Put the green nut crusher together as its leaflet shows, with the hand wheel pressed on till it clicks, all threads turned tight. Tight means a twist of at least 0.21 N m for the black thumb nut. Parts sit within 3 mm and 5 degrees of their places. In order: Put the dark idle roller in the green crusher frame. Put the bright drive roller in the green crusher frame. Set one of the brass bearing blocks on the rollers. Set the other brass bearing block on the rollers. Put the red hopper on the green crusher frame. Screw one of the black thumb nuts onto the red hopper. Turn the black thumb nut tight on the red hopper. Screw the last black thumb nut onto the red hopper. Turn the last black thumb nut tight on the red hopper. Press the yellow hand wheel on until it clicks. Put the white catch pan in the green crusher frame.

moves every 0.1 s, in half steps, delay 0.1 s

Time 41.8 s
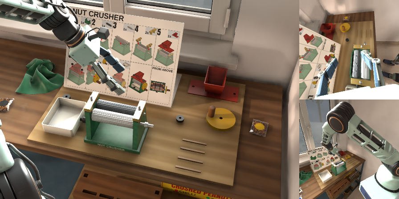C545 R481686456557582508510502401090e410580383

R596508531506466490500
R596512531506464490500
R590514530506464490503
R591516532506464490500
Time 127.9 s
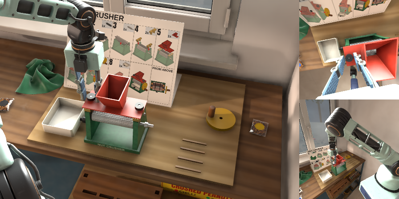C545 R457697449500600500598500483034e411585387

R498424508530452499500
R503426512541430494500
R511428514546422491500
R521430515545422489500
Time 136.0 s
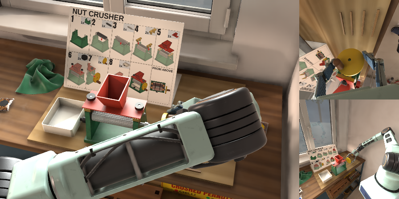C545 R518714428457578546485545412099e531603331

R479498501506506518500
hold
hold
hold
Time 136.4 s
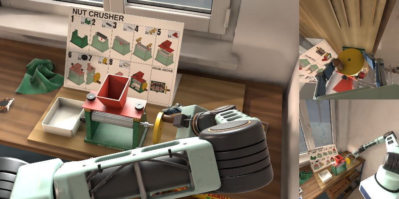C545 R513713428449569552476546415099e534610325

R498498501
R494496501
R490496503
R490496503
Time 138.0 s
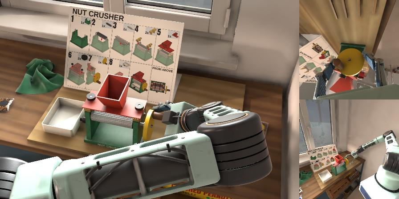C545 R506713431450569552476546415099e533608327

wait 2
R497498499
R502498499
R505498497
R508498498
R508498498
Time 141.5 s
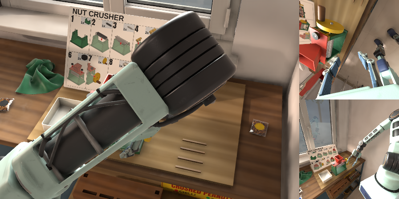C545 R481697405466589529538541417063e511568328

R428516515505478474474
R434514518506480475500
R443514518504482479500
R449514519505484481500
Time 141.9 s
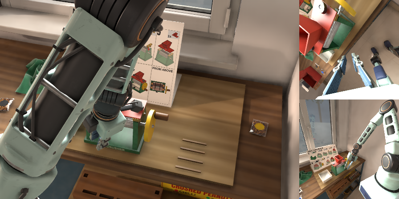C545 R465701408479594528558535427023e492558348

R455512518504486484500
R456510519504486484500
R458512523506484483500
R458514527506484483500
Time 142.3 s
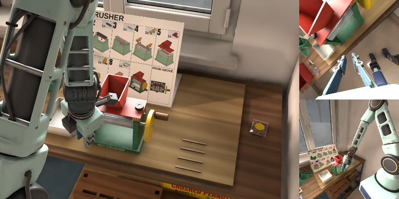C545 R455704412488595529571528435023e470555362

R459514529506486483500
R456516536507484480500
R456516543508480479500
R458518555510478478500
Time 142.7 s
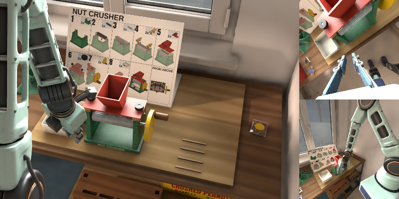C545 R445707419497595532581521445023e446557371

R467522566511476475500
R479524573512476474500
R492526577513474476500
R503530563511478479500
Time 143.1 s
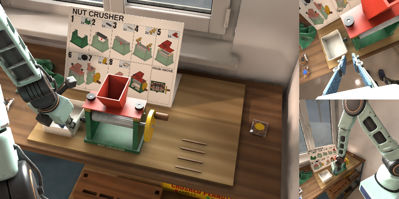C545 R438712433507591540592509462023e422565376

R507532547511482484500
R505522525508488490500
hold
hold
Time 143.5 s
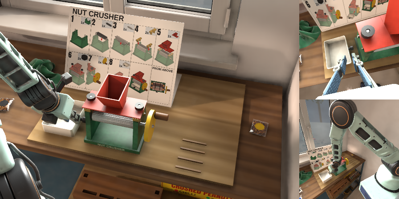C545 R439718443512587548597500476023e411576381

hold
hold
R500502500
R501508502
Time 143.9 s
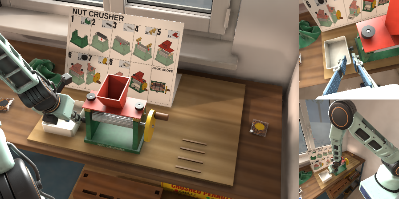C545 R439718443512587548597500476023e411576381

R501524509
R501536513
R503538512
R503532510
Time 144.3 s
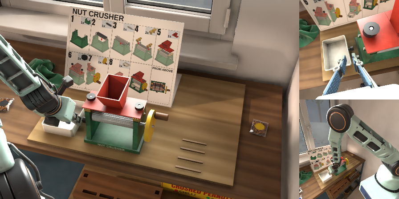C545 R440722445512587548597500476023e410580384

R502528508
R501524506
R502512503
hold
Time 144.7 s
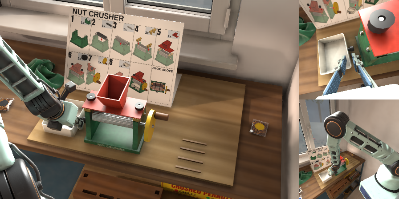C545 R440729447512587548597500476023e409587388

hold
R500500500500500500477
hold
hold
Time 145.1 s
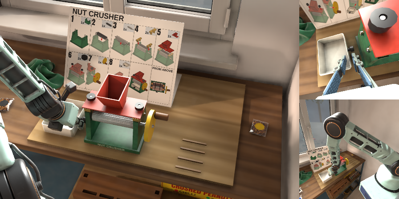C545 R440729447512587548597500476019e409587388

hold
hold
hold
hold
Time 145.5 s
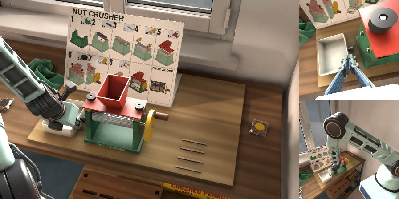C545 R440729447512587548597500476002e410587388

hold
R489480481496514500500
R477460462494530501500
R467450452493538500500
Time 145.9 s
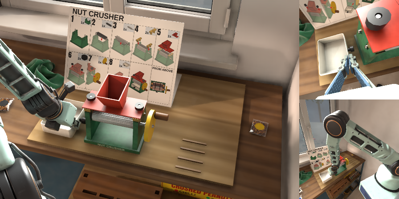C545 R438725443516588544594500465002e406583383

R462452441493542500500
R460456437493544500500
R460460433493544497500
R462462429493544497500
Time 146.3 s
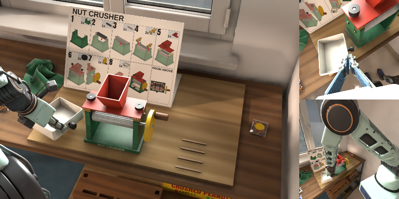C545 R431717431528590533580497440002e395578371

R468466426495544496500e437502414
R481470421498546497500e445506419
R491478419500546496500
R513490420500546496500
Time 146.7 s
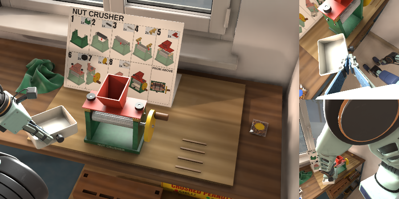C545 R425710415539590519556493417002e382577353

R534502424499544494500
R554514438501544495500
R565524452504544495500e490528522
R570532470505546497500e494538545
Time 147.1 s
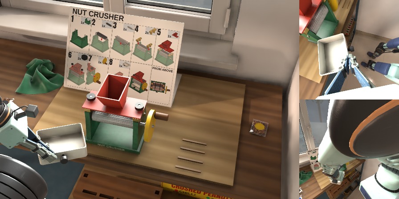C545 R434711400547588505524492403002e377579347

R571536486507544496500e505544562
R569540503507544496500e512548574
R562538519508542498500
R549528531508536498500
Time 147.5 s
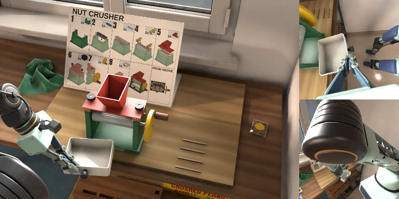C545 R449720398548587492490496401002e378589360

R529516534506524499500
R512504521504512500500
R502500508503504498500
hold
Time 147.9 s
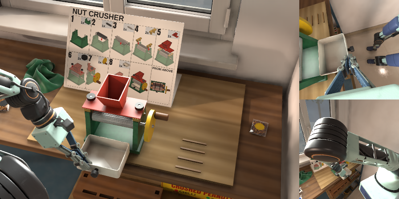C545 R455723403547587487474499403002e382596371

hold
hold
R502500503504498500500
R504500507506498499500
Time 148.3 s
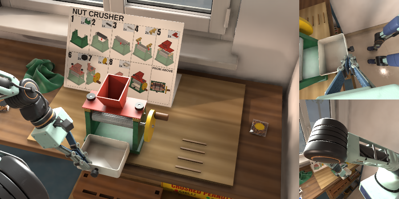C545 R455723403548587488475500403002e381596370

R505500509
R503500510503500498500
R503500510
R503500510
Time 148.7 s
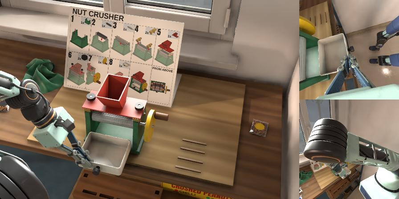C545 R456723405548587491475503403002e381596371

R502498511
R502498511
R502500511
R503500510
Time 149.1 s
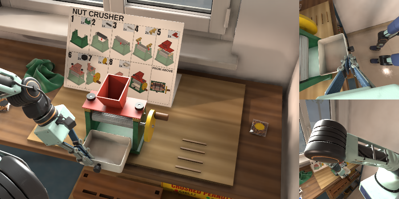C545 R456723408548587491475503403002e382597372

R503500510
R502500508
R501500506
R499498503
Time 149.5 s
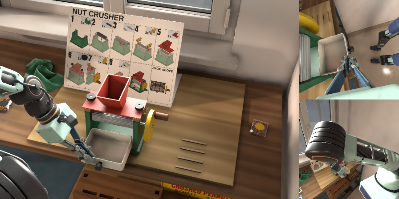C545 R457724409548587491475503403002e382597373

hold
hold
R505500516501500502500e504506507
R510502532
R512502539
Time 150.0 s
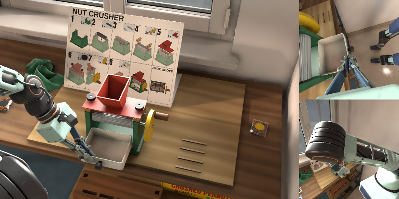C545 R457724411548587491475504403002e383598373

R511500545
R511498542502498499500
R510500540
R509504530
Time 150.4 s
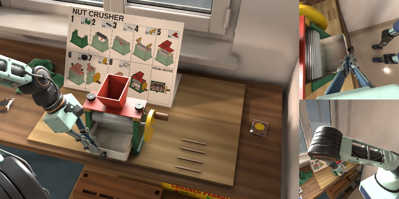C545 R460724420548587491475503403002e386601378

R504508519
hold
R499500503
hold
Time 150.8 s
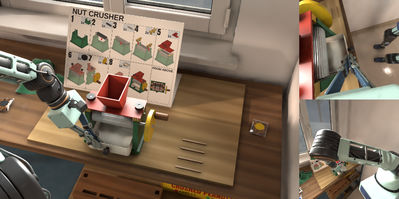C545 R461725424548587491476503403002e387603381

R500500500
R500502500500500500510
hold
hold
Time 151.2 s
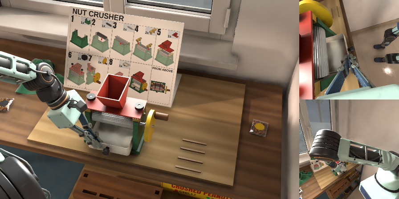C545 R461725424548587491476504403002e387603381

hold
R500498500503500501500
R501498502513498506500
R502496503523494512500
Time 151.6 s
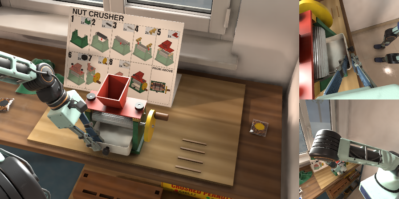C545 R461725424548587492476504403016e387603381

R504494502529492513500
R505494504529492510500
R506496506529494510500
R509496507530494512500
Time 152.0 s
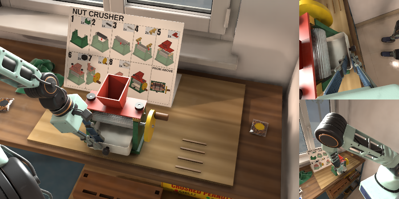C545 R462724425540591512480521404016e397589381

R510496508528494511500
R509494511530492512500e652454528
R507494512531492512500e648474526
R505494513531492512500
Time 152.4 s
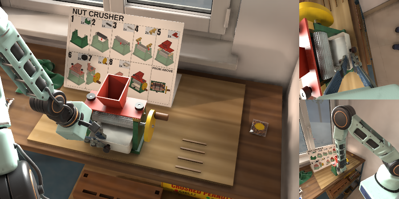C545 R463724427532588534482541411016e424577387

R505498513529492513500
R505500513530494515500
R506500515529494513500
R505502513525494511500
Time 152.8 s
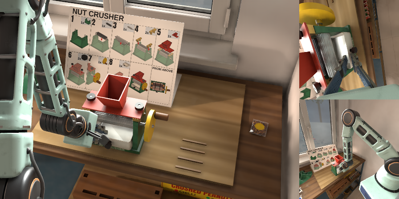C545 R465722429522581555481559421016e446578391

R502502508516496507500
hold
hold
hold
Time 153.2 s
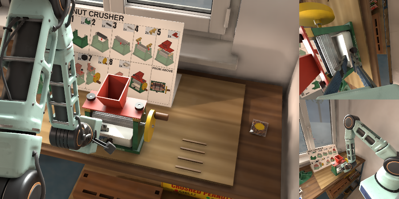C545 R465722431517574565480567428016e454583394

R503500505
R502500508
hold
R501502506
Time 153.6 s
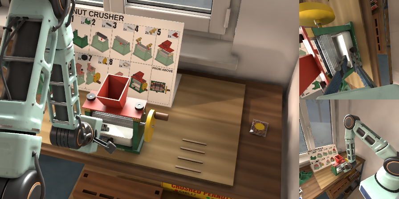C545 R465722431517575565480567428016e454582394

hold
hold
R497488490500500500500
R494472474497500502540
R491462461486500504540
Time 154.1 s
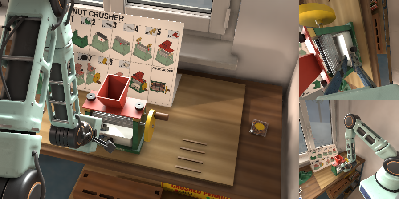C545 R465720430516575564480566428016e454581393

R490458457474500506540
R489456455467498508540
R489456455466498509535
R491462461468500510500
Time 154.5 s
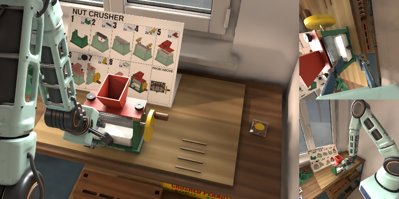C545 R463711421512586549478551417056e453565380

R490468468472500507500
R495482480
R499492494494500501500
R500500500
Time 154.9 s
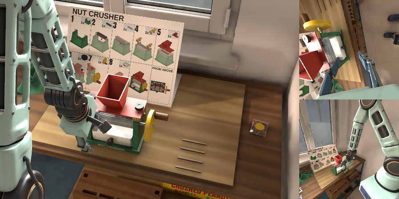C545 R461705415508593535476536410070e451555368

hold
hold
hold
hold
